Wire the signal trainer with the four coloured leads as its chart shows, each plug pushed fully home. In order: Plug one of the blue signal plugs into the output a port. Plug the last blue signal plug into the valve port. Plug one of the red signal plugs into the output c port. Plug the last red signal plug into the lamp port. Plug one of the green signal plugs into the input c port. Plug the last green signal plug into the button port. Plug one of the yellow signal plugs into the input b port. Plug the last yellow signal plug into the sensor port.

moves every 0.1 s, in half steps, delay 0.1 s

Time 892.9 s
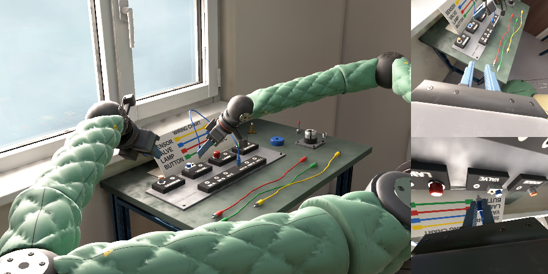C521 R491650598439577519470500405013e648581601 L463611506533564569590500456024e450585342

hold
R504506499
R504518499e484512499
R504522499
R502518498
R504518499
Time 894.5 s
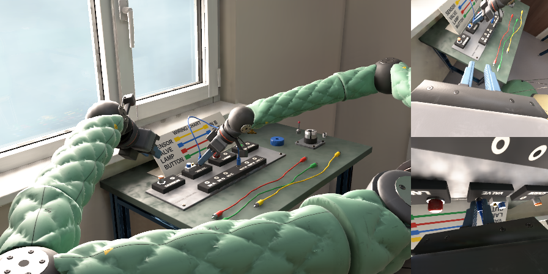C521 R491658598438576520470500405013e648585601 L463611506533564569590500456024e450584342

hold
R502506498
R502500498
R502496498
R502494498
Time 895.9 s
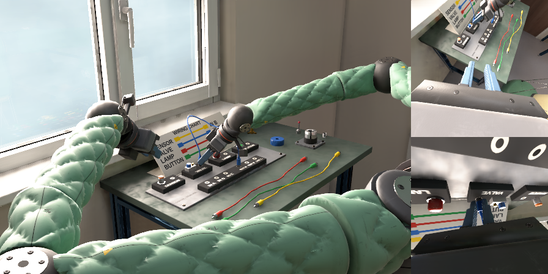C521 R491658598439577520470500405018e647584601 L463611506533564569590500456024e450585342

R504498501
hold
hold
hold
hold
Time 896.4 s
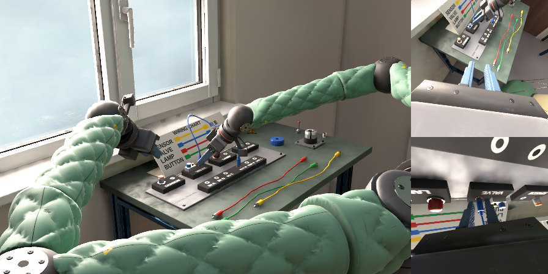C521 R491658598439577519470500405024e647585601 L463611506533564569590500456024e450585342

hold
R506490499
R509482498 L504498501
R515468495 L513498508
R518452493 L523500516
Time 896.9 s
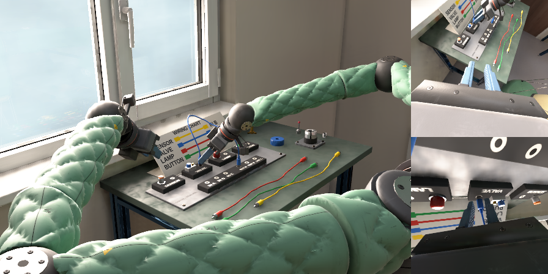C521 R492656598439577519470500405024e648584601 L463611506533564569590500456024e450585342

R520430493496504499500 L539502532500502500500
R520418493490508498500e507460495 L553506546500504500500
R517408497484514499500 L568508559500504500500e476476575
R516412499478520498500 L577510567500504500500e476468587
R525420507474524497500 L583508570500504500500e476468595
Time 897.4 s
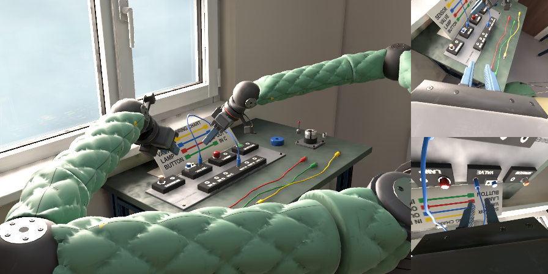C521 R497636597441579518462492408024e653574601 L476613518535564568589500454024e446581352

R538438513472524497500 L579512569500504500500e480470598
R556454525472526497500 L581512570500504500500e483470603
R571468533470526497500 L581510570500504500500e487470605
R579480537470526497500 L581508568502504500500e491474604
R581482537470526497500 L581510570502504500500e496474611
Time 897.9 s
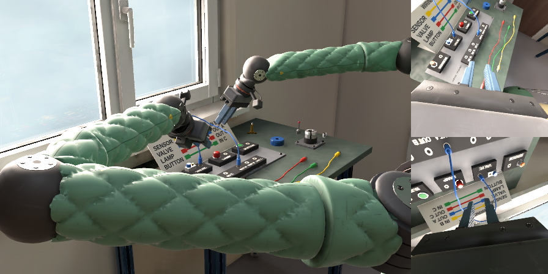C521 R510623603447584509441471424024e664569601 L497617537538564566587499451024e441572377

R582484539472528497500 L581512570500504500500e499474614
R582484539472526497500 L579510569500504500500e505474617
R584484540470526497500 L579510569500504500500e509474616
R582486539470526497500 L579510569502504500500
R582486539472526497500 L581510570502504500500
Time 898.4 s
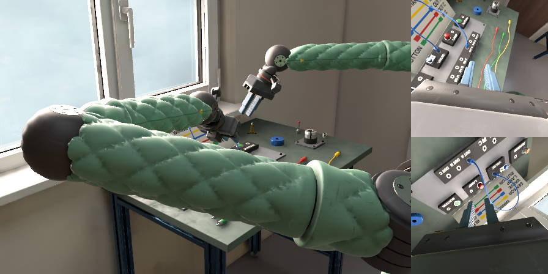C521 R532620614450587499424456452024e683571601 L518621557541564565585499447024e442563406

R582484539472526497500 L579510569500504500500
R582484539470526497500 L579510567500504500500e531486618
R583484538470526495500 L577510567500504500500e536486614
R583482538470526497500 L579510569502504500500
R579482537472526497500e545510490 L575510567502504500500
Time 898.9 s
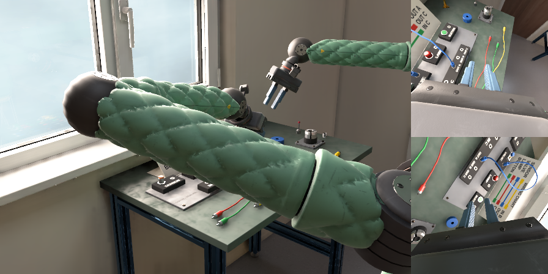C521 R554616625452587487415450485024e701575599 L539624576543564563583499444024e450556435

R580484539472528495500e543510490 L579510567502504500500
R579482537472526497500e536510490 L577510567500504500500
R581486537470526497500e539512489 L575510567
R579484537470526497500 L575510567502504500500
R572484531470526497500 L577510567502504500500
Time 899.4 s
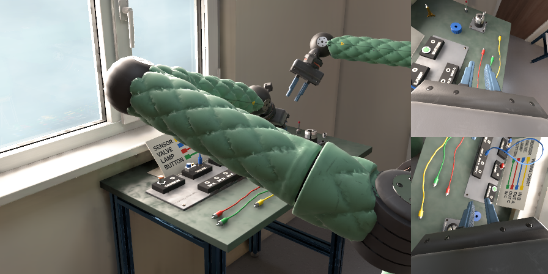C521 R576613636449583476414453521024e716577594 L560628596546565561580500441024e462555461

R560488527472526495500 L572516562500504500500e555528589
R543488520472526495500 L565522557e554532583
R526490511472526497500 L558534549502502500500e547544574
R512494502472526497500 L547550541502504498500e541556566
R504496499472526497500 L539562534502504498500e536562559
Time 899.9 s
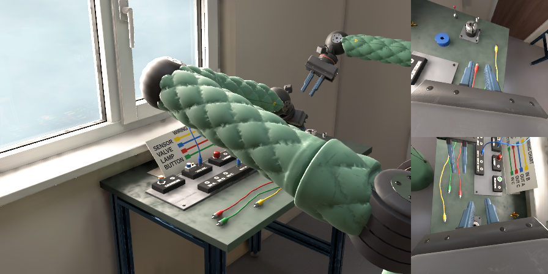C521 R589611642445577468422466552024e725579591 L579636612548565559578500437024e476559483

R500496498472526497500 L530564524502504500500e529562550
R499498496470526497500 L525562517
R499496496472526497500 L514546511500502500500
R501496496472526497500 L511532504
R501494496474524497500 L504518501
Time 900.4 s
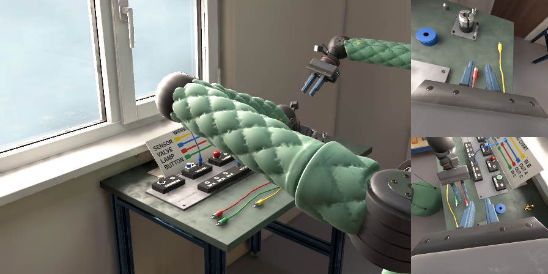C521 R589611643439569462437486576024e727581591 L585652619550564558576500435024e483570494

R498494498478520498500 L502506498
R498496498484514497500
R498498498490510498500
R499496496
hold
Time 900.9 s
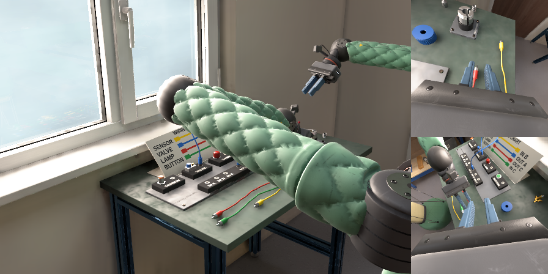C521 R589611643434565461449500586024e728582590 L585654619550564558576500435024e483572495

R501496496500500500500
R500496498
hold
hold
R497496495 L499496496
Re487498506 L499498494
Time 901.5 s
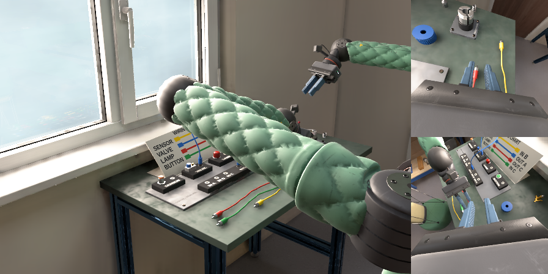C521 R589611643434564461449500586024e728582590 L585654619550564558576500435024e483572495

R497496495 L499498494
R499494496
hold
hold
L500504498
L500516498500498500500
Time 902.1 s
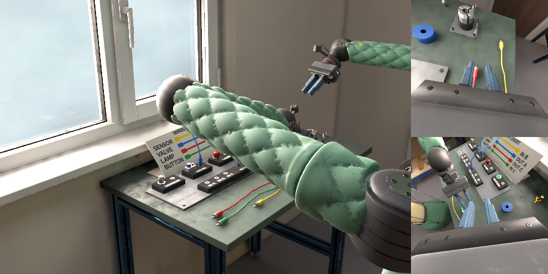C521 R589611642434564461449500586024e728581590 L585654619550564558576500435024e483572494

L500530498500496500500
L500536498502494500500
L502534498
L503528496500498500500e512524514
L501522494
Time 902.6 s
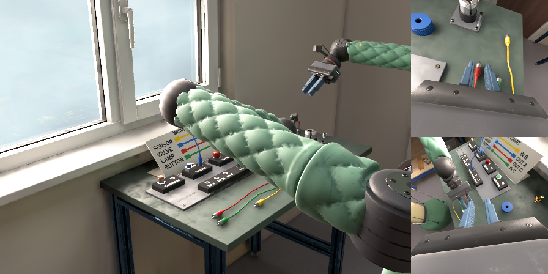C521 R589611642434564461449500586024e728581590 L585663619548564560578500437024e485575496

L501510496
L501502496
hold
L501498494500500500476
hold
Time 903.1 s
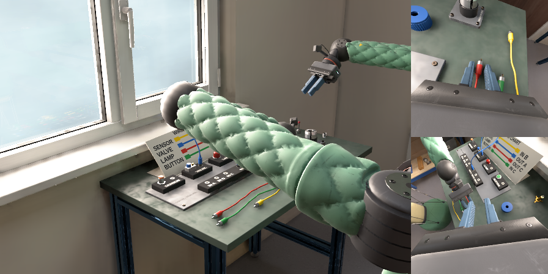C521 R589611642434564461449500586024e728581590 L585665619548564560578500437024e485576497

hold
hold
hold
hold
L501490496
L501482496502502502500
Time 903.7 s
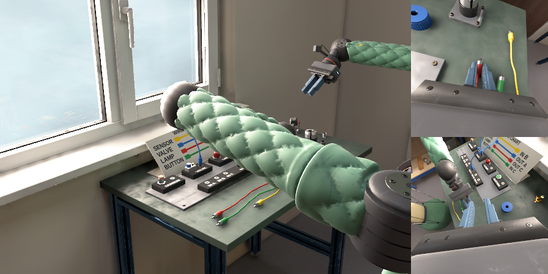C521 R589611642434564461449500586024e728581590 L585665619548564560578500437012e485576497

L497472495503506507500
L493464493502508513500
L489460494503514519500
L487458494504520523500
L483460493503524527500
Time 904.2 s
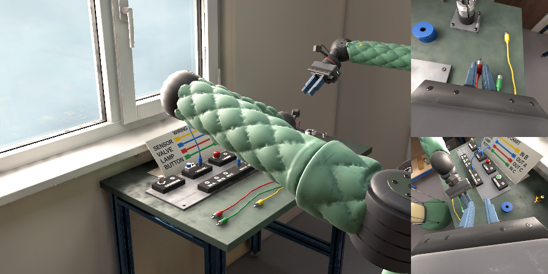C521 R589611642434564461449500586024e728581590 L583658619546568557572509431012e486570496

L481462492503526529500
L483462493505526529500
L483462495505526529500
L481458494505526529500
L481460494504524531500e513484506
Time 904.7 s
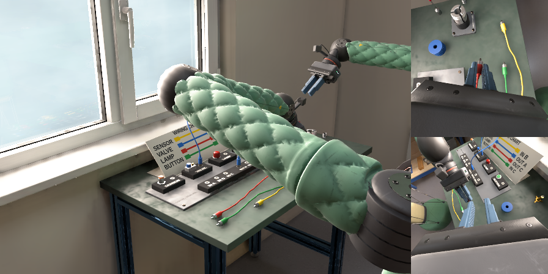C521 R589611642434564461449500586024e728581590 L578648618539578549548529417012e484566494

L481462494505524529500e517478507
L481460494505526529500
L481460492505526529500
L483460493504526531500
L481464494502524531500
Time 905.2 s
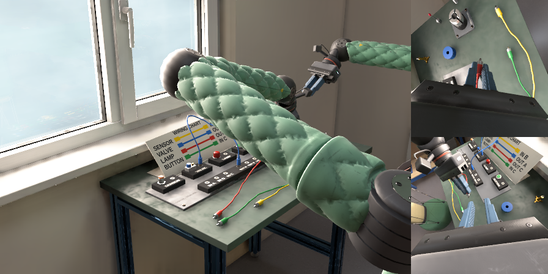C521 R589611642434564461449500586024e728581590 L573638617528585545517542411012e487556492

L479466494503524529500
L475470493505526529500
L471474493505526529500
L467482492505524529500
L463488491505524529500
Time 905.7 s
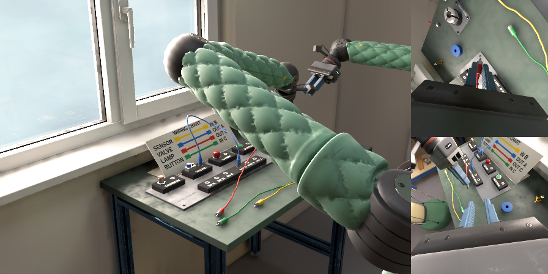C521 R589611642434564461449500586024e728581590 L566631616514589543484545412012e489548491

L461492491505526529500
L461492489505526529500e508488501
L461494489505524529500e510486502
L461492491505524529500
L459494490503526529500
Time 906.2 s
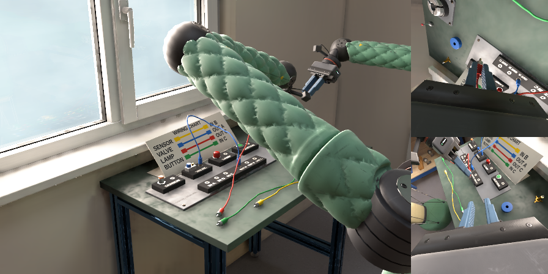C521 R589611642434564461449500586024e728581590 L556630614499589545452540422012e490541488

L461494491503524529500
L461492491505524529500
L463494489505524529500
L467502490505526529500
L471510493505526529500
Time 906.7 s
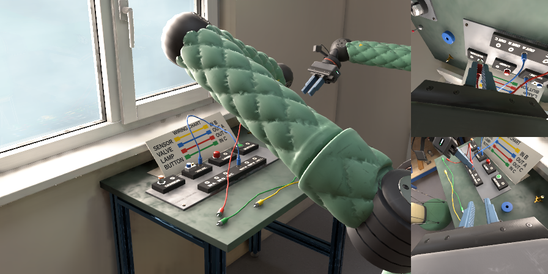C521 R589611642434564461449500586024e728581590 L546629612487585550426525438012e489536484

L477518494505524529500e514498513
L481528492505524529500e517500517
L485536493504522525500e514512521
L489546496504518523500
L492550497503512517500
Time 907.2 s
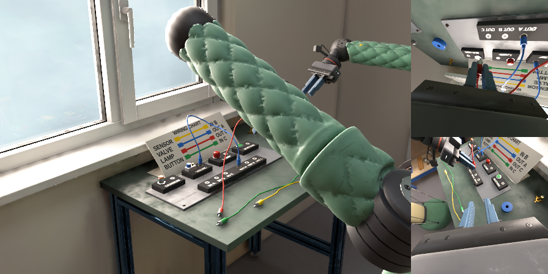C521 R589611642434564461449500586024e728581590 L540637611477579557410505457012e491533484

L496548497502508509500
L497542495501504504500
L499530496
L501516496
L498508498
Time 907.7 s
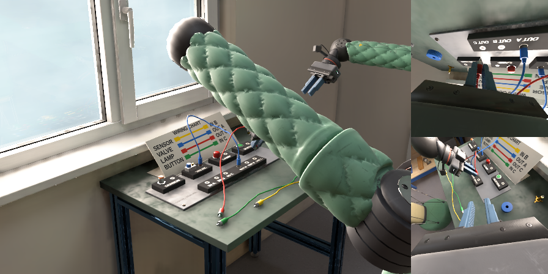C521 R588611642434564461449500586024e728581590 L539649610475576560408500462012e492539488

L498500498
hold
hold
hold
hold
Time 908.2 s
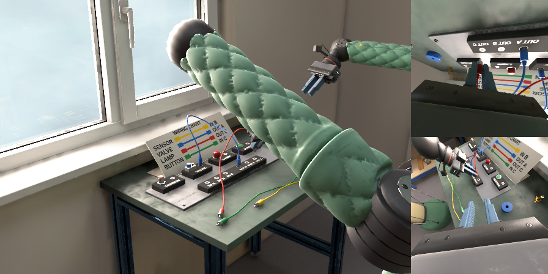C521 R589611642434564461449500586024e728581590 L539649610475576560408500462012e492540488

hold
L498496498
hold
hold
hold
L498508498
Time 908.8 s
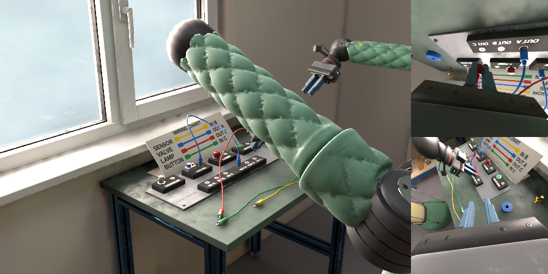C521 R589611642434564461449500586024e728581590 L539649611475576560408500462012e491540488

L496518497
L498522498
L500520498e507522520
L500516498
L500510498
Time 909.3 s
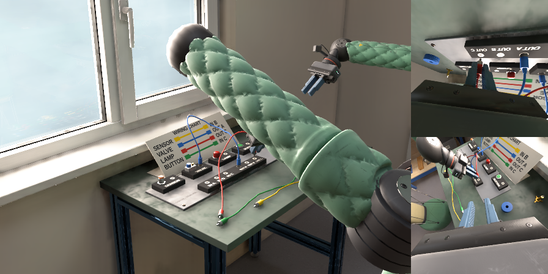C521 R588611642434564461449500586024e728581590 L539654611475576560408500462012e491543490

L501508496
L498508498
L498512498
L498514498
L498516498
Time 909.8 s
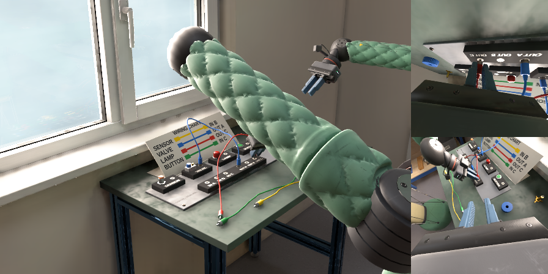C521 R589611642434564461449500586024e728581590 L539657611475576560408500462012e491545491

L498520498
hold
hold
L498506498
L498500498
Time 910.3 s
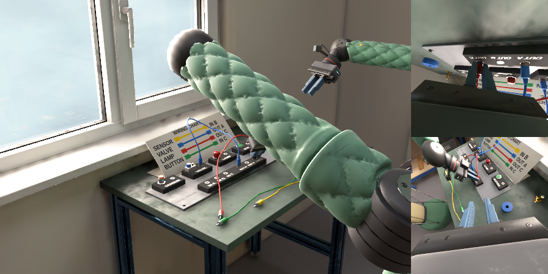C521 R589611642434564461449500586024e728581590 L539658611475575561408500462012e491546491

L498496498
L498494498
hold
L498494498500500500500
hold
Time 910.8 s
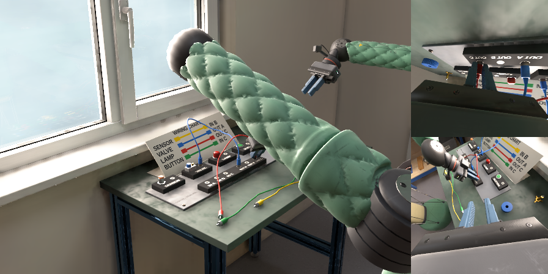C521 R589611642434564461449500586024e728581590 L539658611475577559408500462012e491545491

hold
hold
hold
L498494498500500500515
L498496498500500500512
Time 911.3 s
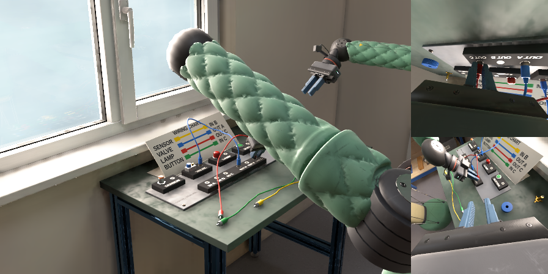C521 R589611642434564461449500586024e728581590 L539658611476577559408500462012e491545491

hold
hold
hold
hold
hold
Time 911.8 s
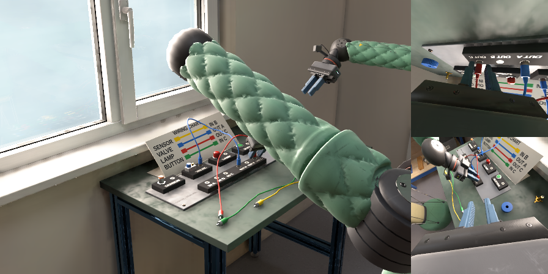C521 R588611642434564461449500586024e728581590 L539658611476577559408500462024e491545491

hold
hold
hold
hold
hold
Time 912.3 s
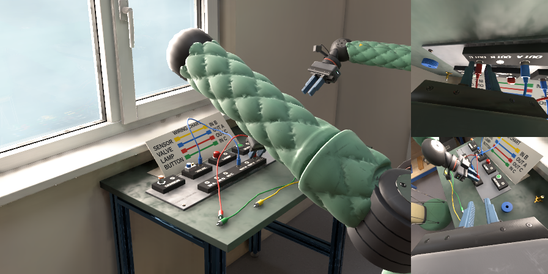C521 R589611642434564461449500586024e728581590 L539658611476577559408500462024e491545491

L501492494
L504482491
L505466485
L506450481e506476491
L506430481501496496500e503466482
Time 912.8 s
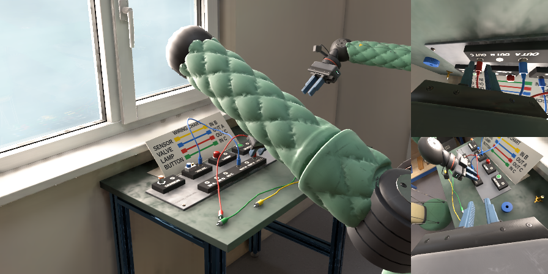C521 R588611642434564461449500586024e728581590 L539655609476577559408500462024e491543489

R499496496 L505418483500492490500e498466477
R492498486500498500500 L501408482499486484500
R482502474500496500500 L499408482500480480500
R471504456500492500500 L489422474498476475500
R460506440500488500500 L478440463499474471500
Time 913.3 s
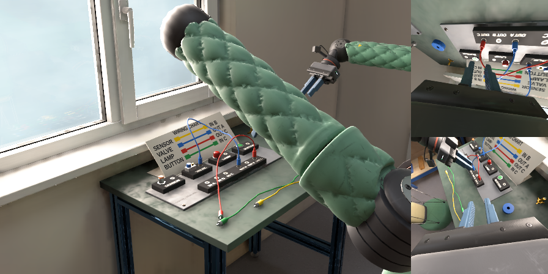C521 R587611640435564460448500585024e728581590 L540633605478579557413510453024e488531480

R449510424500484500500e463500516 L462456450500474469500e452506449
R443512414500482500500e456498518 L452472438499474471500e448510442
R439512410500482500500e452502520 L448478429499474471500e441516434
R441512410500482500500e449504521 L445484425499474471500e438522430
R441514410500480500500e443504520 L443486424500472469500e439526424
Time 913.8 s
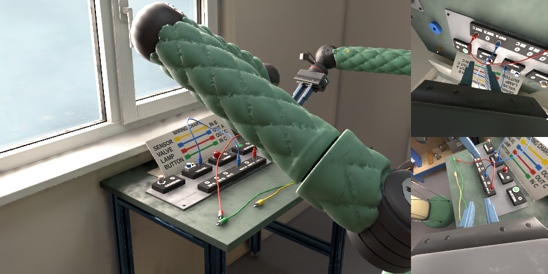C521 R573615620441564451436500577024e721581593 L530623591487584552432531433024e475530462

R441514414500482500500e441506522 L444486427498474469500e445528425
R439514410500482500500e437506521 L443486424497474471500
R441510412500482500500e433504520 L444486427499474471500
R441512412500482500500e429506520 L446486427499474471500
R439514410500480500500e421508520 L443484424499474471500
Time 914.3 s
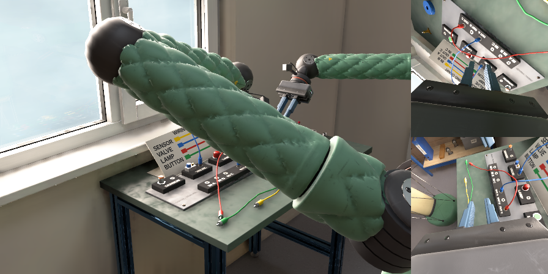C521 R557619597451565442424500565024e707580598 L515620571498587550461545420024e460535437

R441512412500482500500e419506518 L445486425499474471500
R441514412500482502500e418506515 L443486424497474471500
R441512412500482502500e416506513 L442486426497474471500
R441512412500482500500 L444486427499474471500
R439512410500482500500 L445486425499474471500
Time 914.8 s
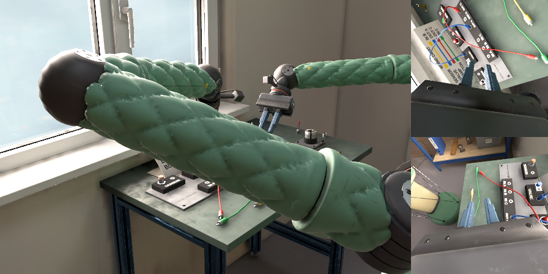C521 R541624573461564434414500550024e688580602 L500616552510586550496550414024e449544408

R441514410500482500500e401512506 L445486425500474469500
R443514412500482500500e400506502 L446486427499474471500
R443512412500482500500e394512499 L446484427497474471500
R443514414500482500500e397514495 L448484429497474471500
R443516414500482502500e396516491 L449486434499474471500
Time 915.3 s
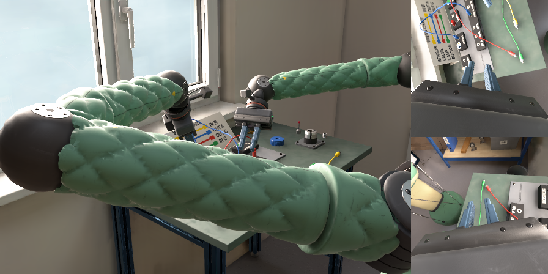C521 R524628549474565428406500535024e664581603 L484613531520582553531546417024e445557380

R449526422500480502500e399524488 L459488444499474471500
R456536431500480500500 L469488458499472471500e503532448
R465552445500482500500 L484492477499474471500e501520470
R472562454500484502500 L494494489497474471500e499516484
R478568465500486500500 L501498496497474471500e499514492
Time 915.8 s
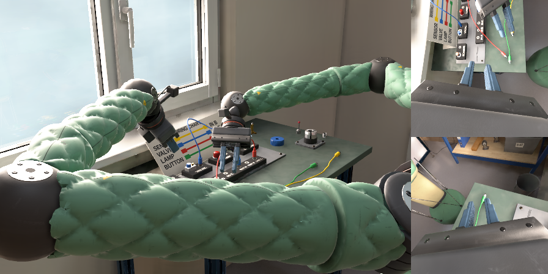C521 R510637529487565425401500517024e640585600 L474611518528576559561533428024e446567360

R484560475500486500500 L502496498499474471500
R491548480500490500500 L504496499499474471500
R494534487500494500500 L502498498499474471500
R499520494 L504496499501476474500
R502508498 L504496499500480478500
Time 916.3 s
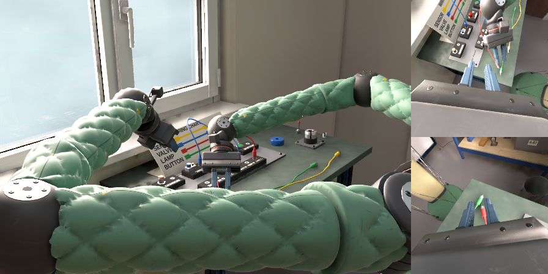C521 R506653522496564424400501506024e629595597 L473611518533568565583511446024e447571356

L504496501499486486500
R502498500 L502496500499490492500
L502496500501496496500
hold
L504498499500500500500
